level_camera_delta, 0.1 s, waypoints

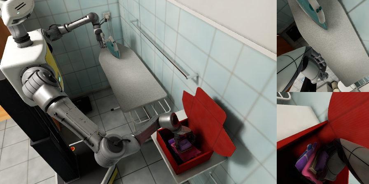R 206 937 515, 4 92 -39, 86 17 49, 70, tips 12 9 134, 25 95 136, 7 96 136, -11 97 131. L -327 738 1343, 36 38 -86, 15 -93 -34, 22, tips 15 -31 134, 25 -69 136, 7 -70 135, -11 -70 131. Base. Camera 999, -4 70 71, 100 6 0

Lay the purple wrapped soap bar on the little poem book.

R500499501500500500486t500505500i500497500m500498500r500498500 L500500500501500500501t500500500 B500500500
